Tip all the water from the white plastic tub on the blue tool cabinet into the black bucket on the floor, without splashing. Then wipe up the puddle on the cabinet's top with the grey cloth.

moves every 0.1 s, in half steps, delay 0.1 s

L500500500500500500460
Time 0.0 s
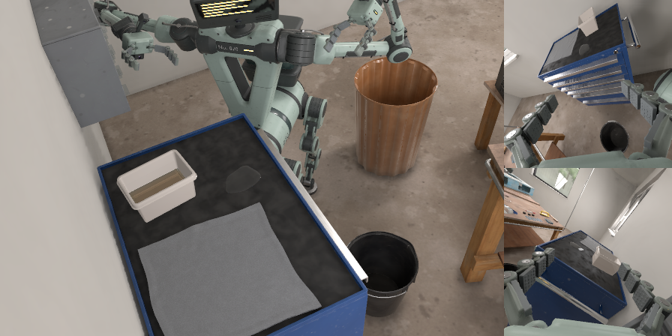C546 R418704560555507417422467446116e347725684 L551706556443550435443534575116e610752623

L495500493502500500460
L484502484504502499460
L468506467510504497500
L454506453516506498500
L441506435518508499460
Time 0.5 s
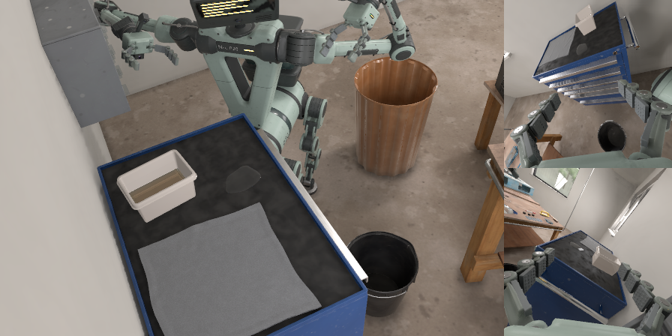C546 R418704560555507417422467446116e347725684 L547706551442554439445530578102e611748620

L429508421523508497460
L420508409525508498466e502434361
L417504405525508498500
L415504405525508498500
L415502405523506497500
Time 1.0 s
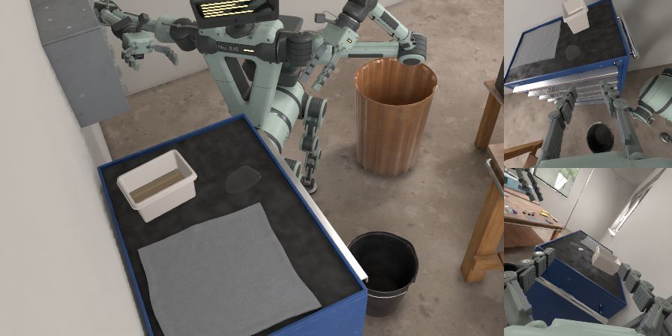C546 R418704560555507416422467447116e347725684 L526708528440568459453512587047e611731588

L415500405521506497500
L415498405521504497500e411484362
L415498407519502497500e406482383
L413496406517502496500e403480401
L413498406515502496500e396476412
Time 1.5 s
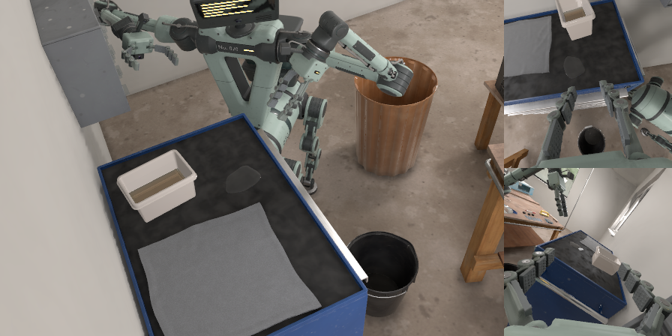C546 R418704560554507416422467447116e347724684 L502708502441577478458494591047e589726546

L412494408513500496500e394472426
L408496410511498496500
L406498411509496495500
L403498415507494495500
L403498419505494497500
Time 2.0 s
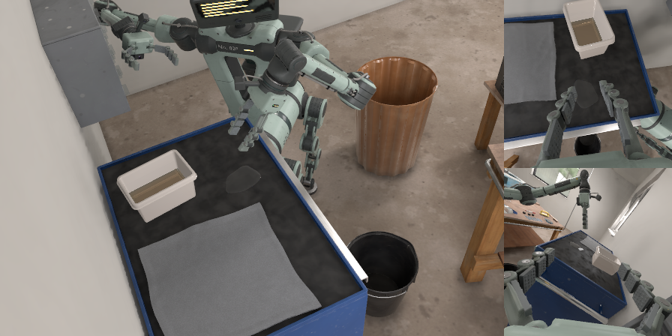C546 R418704560554507416422467447116e347724684 L477708477445583490458483589047e558718526

L400500427503492496500
L397504432499490494500
L403508443495488493500
L418508456495490495500
L438506469494492497500
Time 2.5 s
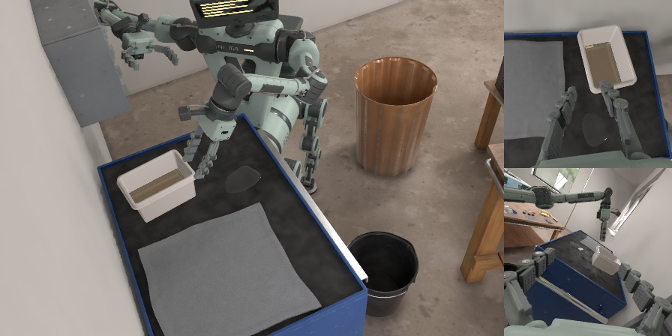C546 R418704560554507416422467447116e347724684 L450710460450586489451483585047e525706523

L458502480494494499500
L479500489494494499500
L493498495
hold
hold
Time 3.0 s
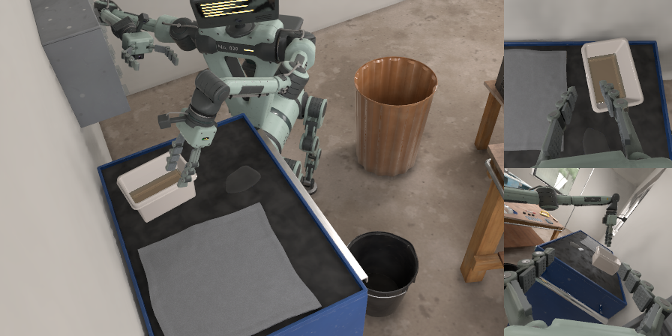C546 R418704560555507417422467446116e347724684 L441711456452586484447486584047e513703525

hold
hold
L493512495
L485526492
L475546490502500498500
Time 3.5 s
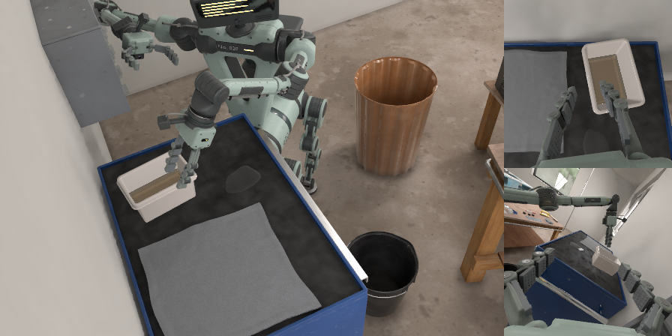C546 R418704560555507417422467446116e347724684 L440713455452586484447486584047e512704524

L470558487503500496500
L468558487
L471552490
L479540493
L484530496
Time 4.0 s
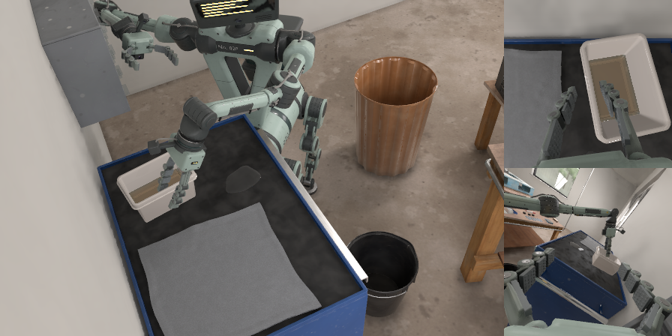C546 R418704560555507417422467446116e347724684 L433727453454587485447486584047e507709524

L490516497
hold
hold
hold
L500500500500500500460
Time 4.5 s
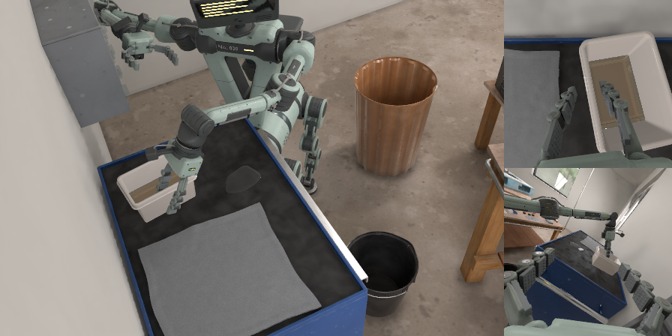C546 R418704560555507417422467446116e347724684 L431730452454587485447486584047e506711524

L500500500500500500460
L500500500500500500460
hold
hold
L500500500500500500460
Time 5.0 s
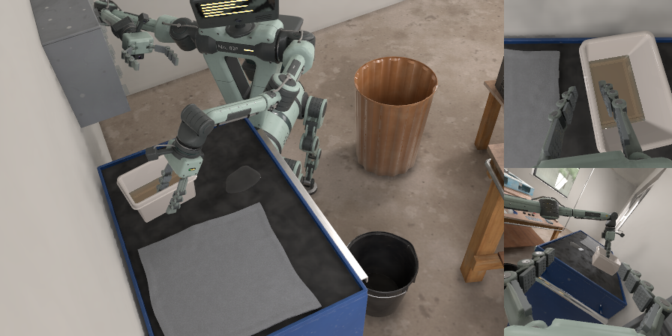C546 R418704560555507417422467446116e347724684 L431730452454587485447486584040e506711524

L500500500500500500465
hold
hold
hold
hold
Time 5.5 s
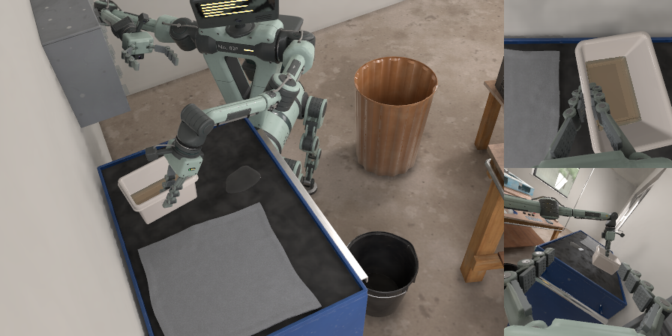C546 R418704560555507417422467446116e347724684 L431730452454587484447487584008e506711523

hold
L503490505
L507480509
L516464514
L526454516
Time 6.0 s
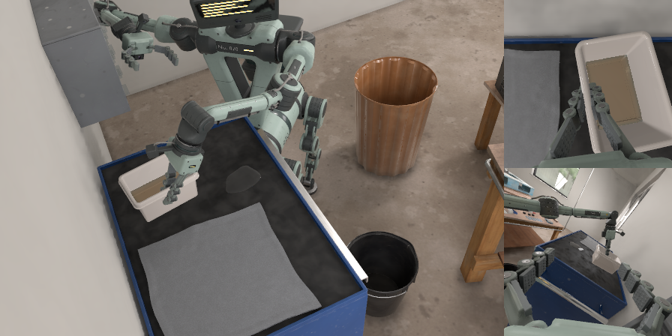C546 R418704560555507417422467446116e347724684 L433727454454588484447487584008e508710523

L541452512
L551460510
L564470501
L578478495
L590480493
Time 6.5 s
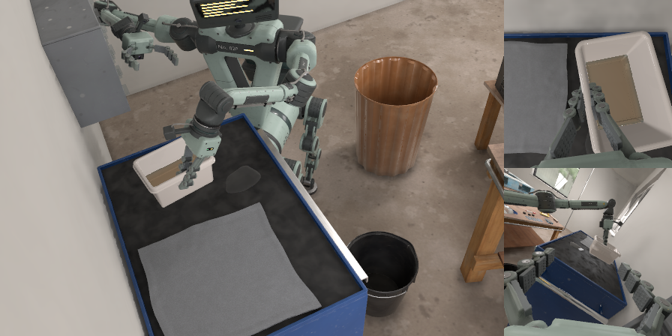C546 R418704560555507417422467446116e347724684 L448717455454587484447487584008e521708522

L600482492
L604482491
L604484491
L604486491
L602488491
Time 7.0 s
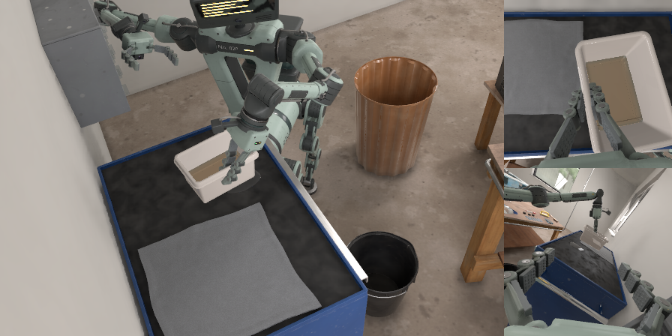C546 R418704560555507417423467446116e347724684 L474714452454587484447487584008e535709522

L604492491502498500500
L604494491
L604496491502498500500
L604500491502496500500
L604506491
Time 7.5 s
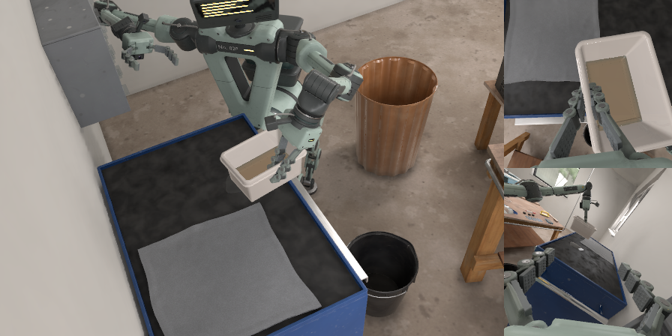C546 R418704560555507417422467446116e347724684 L502713449454587484446487583008e549709525

L604510493500496500500
L602514493500496500500
L602520493500496500500
L600526494502494500500
L600532496502494500500
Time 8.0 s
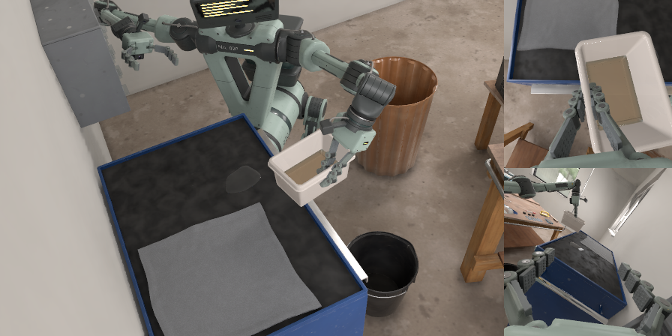C546 R418704560555507417422467446116e347724684 L531717447455587482443487581008e560710529

L595540498500494500500
L591548497500494500500
L587554499500492500500
L583560502500492500500
L578568505500492498500
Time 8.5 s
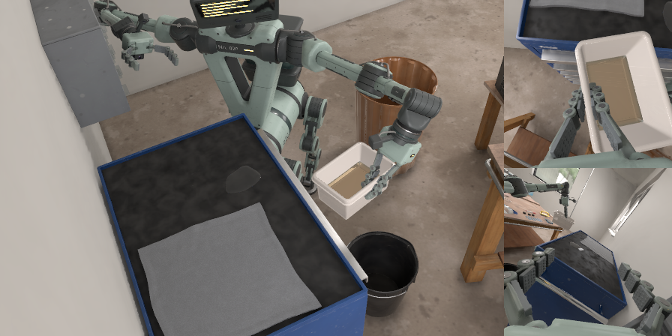C546 R418704560555507417422467446116e347724684 L556731446457587478438488577008e571716533

L572572506500492500500
L565576510500492500500
L561580513500490500500
L555584514500490500500
L552588516502492500500
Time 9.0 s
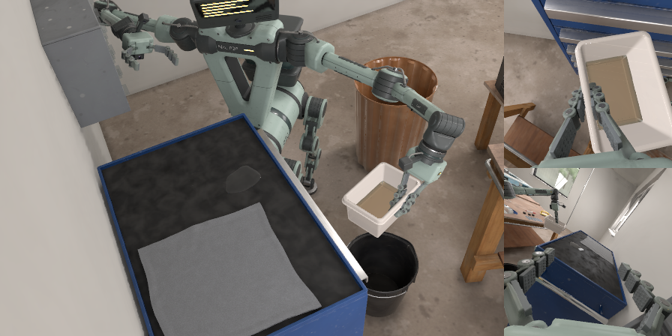C546 R418704560555507417423467446116e347724684 L576755448460587472430491571008e587730544

L546590517502492498500
L542592518500490498500
L539592522500490500500
L537592524500492500500
L533594523500492498500
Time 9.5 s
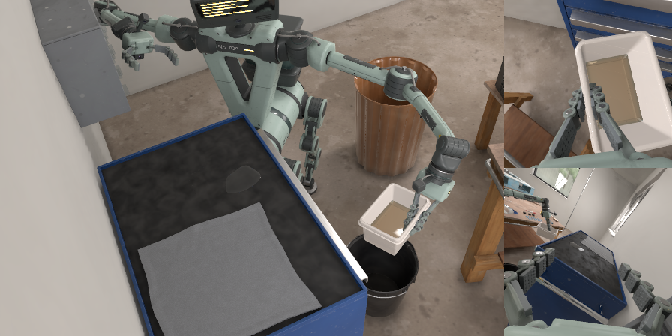C546 R418704560555507417423467446116e347724684 L587779452464588468425492565008e596736553

L529594522500490498500
L527594524500490498500
L525594526500492498500
L524596528500492498500
L522596529500490500500
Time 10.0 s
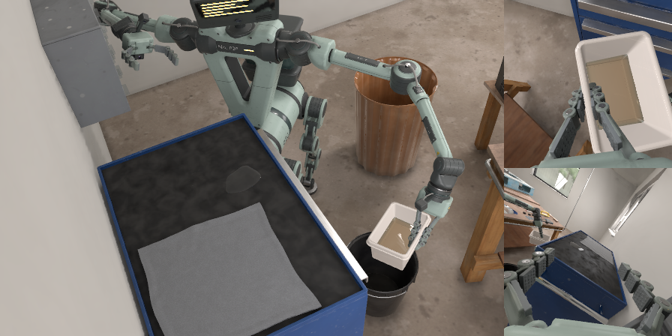C546 R418704560555507417423467446116e347724684 L594807458469588464419495559008e602738563

L520596529500490498500
L518594529502492498500
L518594529502492498500
L518596531500490498500
L513596532500492498500
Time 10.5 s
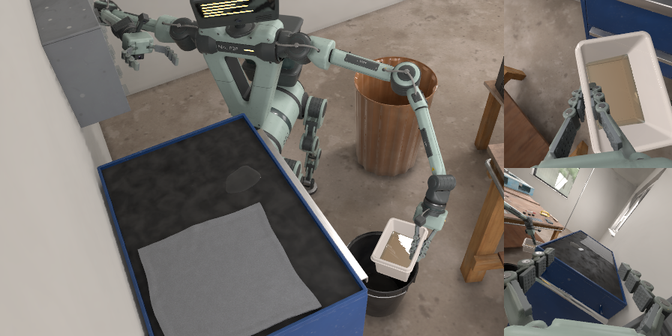C546 R418704560555507417423467446116e347724684 L600834465474588460414498551008e602741565

L515596533500492498500
L514596530500492498500
L513596532500490498500
L511594534501490496500
L511594534501492496500e481554491
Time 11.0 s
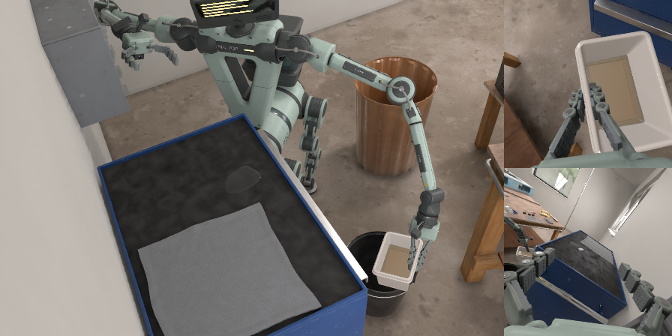C546 R418704560555507417422467446116e347724684 L604862474480588457410501543008e600752563

L509588532500492498500e477558491
L510580528500492498500e476560497
L508566525500494498500
L507552521500496498500
L506536513500496500500
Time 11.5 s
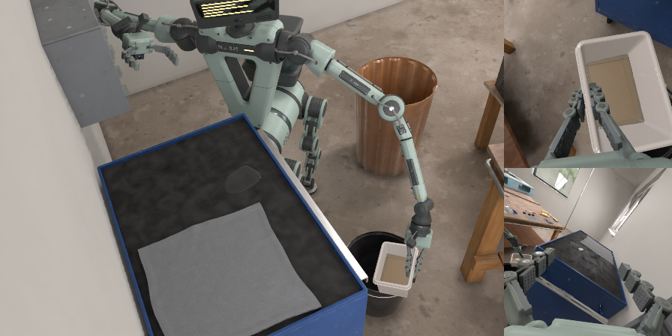C546 R418704560555507417422467446116e347724684 L606885481485588455407503537008e594767563

L503524508
L501510506502498500500
hold
hold
hold
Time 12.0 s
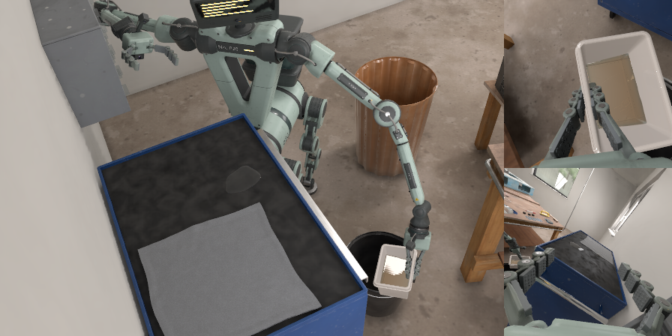C546 R418704560555507417422467446116e347724684 L607889483487588455406504535008e591773563

L505496509498500500500
L512494518499500496500
L520492529497500492500
L525492538496500487500
L528492545494500485500
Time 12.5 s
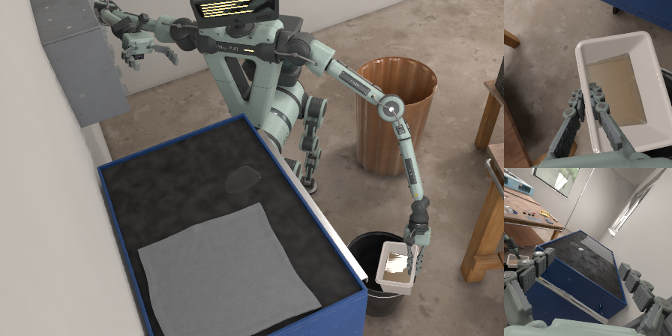C546 R418704560555507417422467446116e347724684 L611889489494587452407512534008e596768568

L528490545494498485500
L524490542494498483500
L521492537494500483500
L519492533495500481500
L518492529495498479500
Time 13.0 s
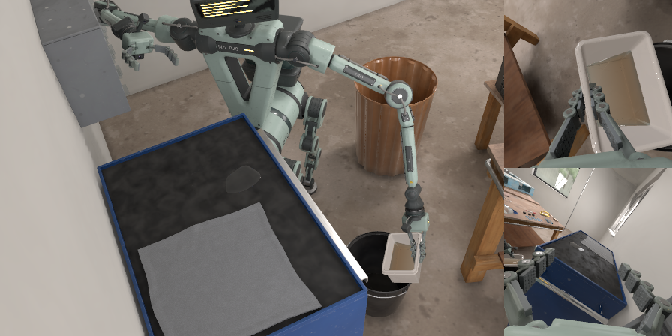C546 R418704560555507417422467446116e347724684 L617887499508584447410529532008e601764575

L510494526493498481500
L507496521493498481500
L502496516495498481500
L497494510495500481500
L495494507494500483500
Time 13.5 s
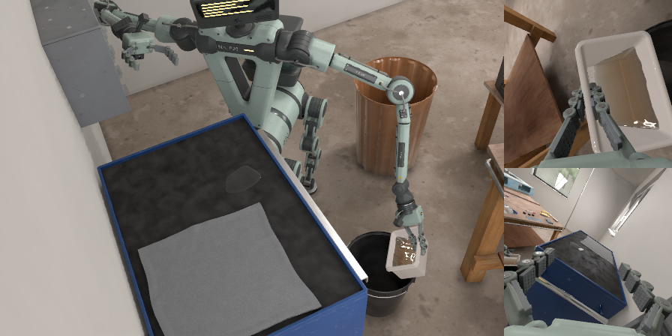C546 R418704560555507417422467446116e347724684 L619886504527577442418549528008e603764579

L495496507494498483500
L493496503494498483500
L492496503494500485500
L491496505496500487500
L491496505496498485500
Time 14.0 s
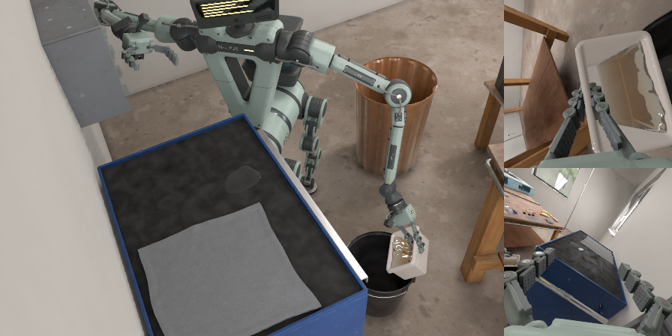C546 R418704560555507417422467446116e347724684 L618886505539568438427564524008e602768580

L491496505496498485500
L491498505496500487500
L492496503494500487500
L490498503494498485500
L489498504496498485500
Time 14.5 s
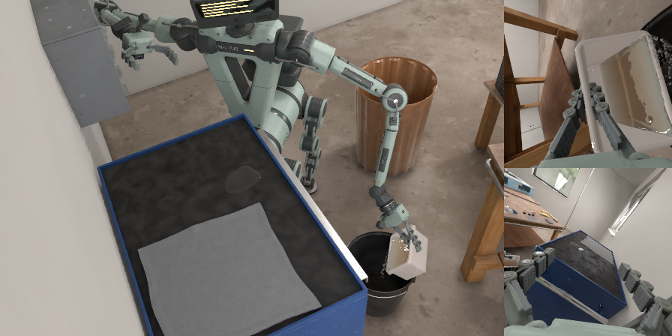C546 R418704560555507417422467446116e347724684 L615885507549558435437575519008e600773582

L489498504496500485500
L491498505496500485500
L489500504496498485500
L487502504494500485500
L489500504494500485500
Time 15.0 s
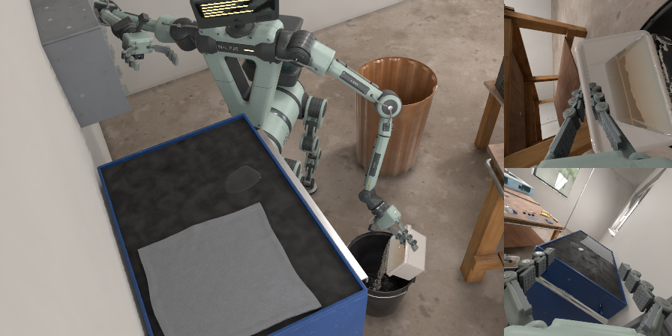C546 R418704560555507417422467446116e347724684 L613886508558547434449585515008e596780583

L489500506496498485500
L487500504496498485500
L487500504496500485500
L487500504496500485500
L485500506496498485500
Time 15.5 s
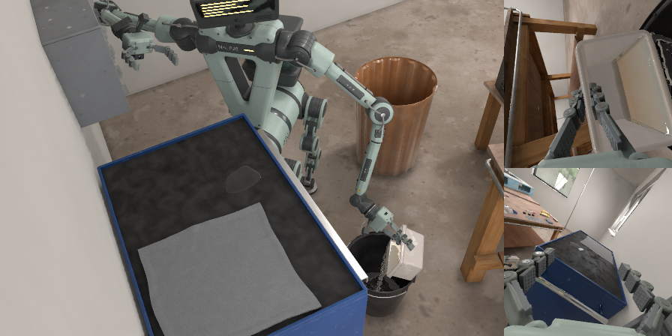C546 R418704560555507417422467446116e347724684 L610886509565535432462592511008e590788584

L485498506496498483500
L487494504496498483500
L485494504494500483500
L483494504494500483500
L483494506495498481500
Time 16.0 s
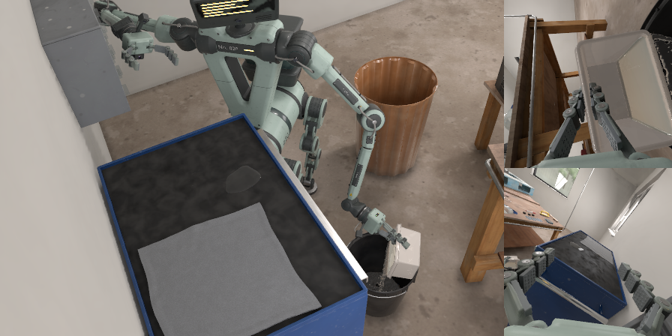C546 R418704560555507417422467446116e347724684 L605885510571519432479598506008e581797585

L483494506495498481500
L481496505495498479500
L479496505495498479500
L479496507495498479500
L481498507495498479500
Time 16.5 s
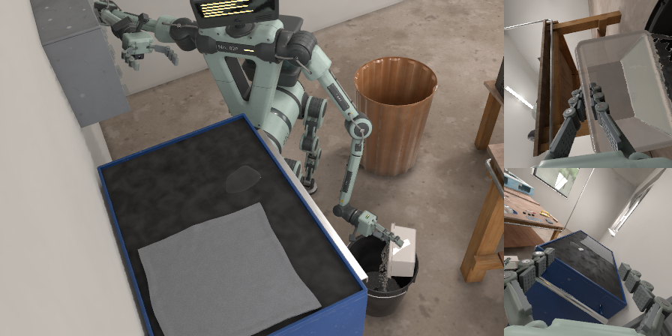C546 R418704560555507417422467446116e347724684 L600884512574503433496600501007e573803584

L483500504496498483500
L488498502498500488500
L492498503497500492500
L494500501499500496500
L498500500
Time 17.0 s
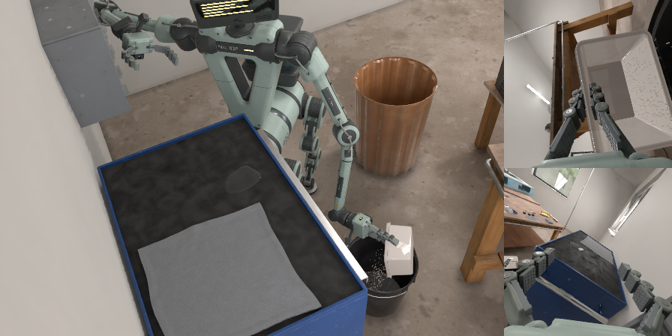C546 R418704560555507417422467446116e347724684 L597883513574491433509600498007e562809583

hold
hold
hold
hold
hold
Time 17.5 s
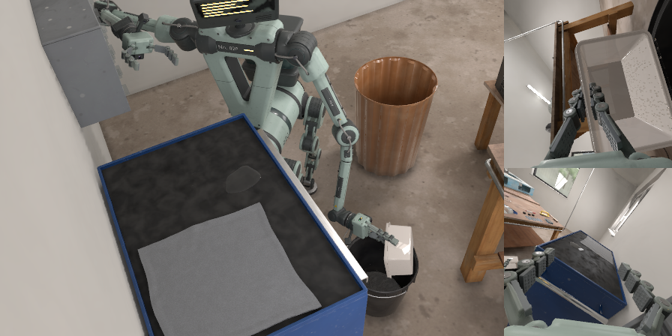C546 R418704560555507417422467446116e347724684 L597883513574491433509600498007e561809583

L500500500500500498500
hold
hold
hold
hold
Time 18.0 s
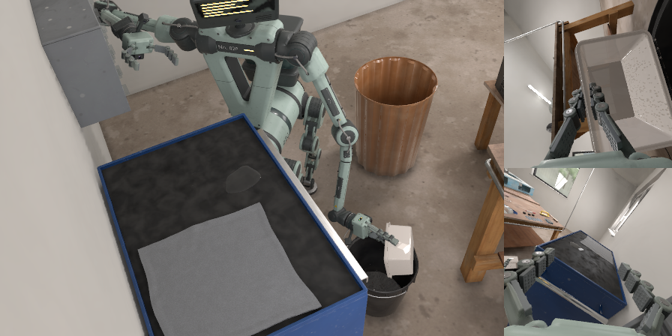C546 R418704560555507417422467446116e347724684 L597883513574491433510599498007e561810583

hold
hold
hold
hold
hold
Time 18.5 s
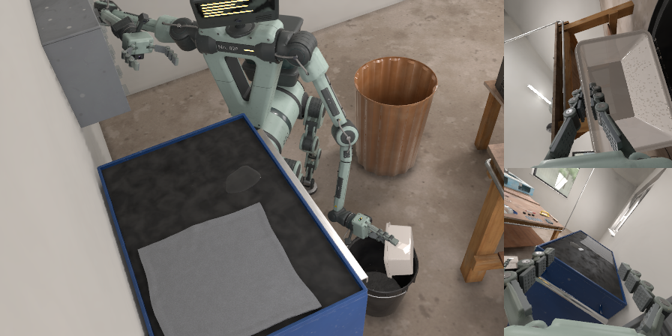C546 R418704560555507417422467446116e347724684 L597883513574491433510599498007e561810583

hold
hold
hold
hold
hold
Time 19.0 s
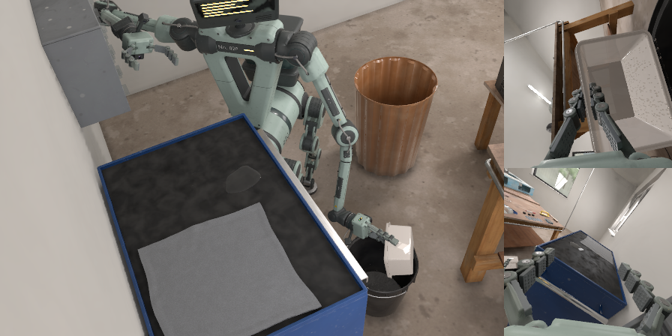C546 R418704560555507417422467446116e347724684 L597883513574491433510599498007e561810583

hold
hold
hold
hold
hold
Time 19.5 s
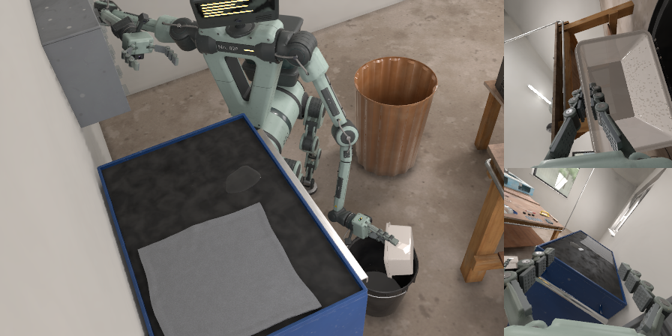C546 R418704560555507417422467446116e347724684 L597883513574491433510599498007e561810583

L508502499501500508500
L517502496504500517500
L529502492506502527500
L538506489510504540500
L548510487513504550500
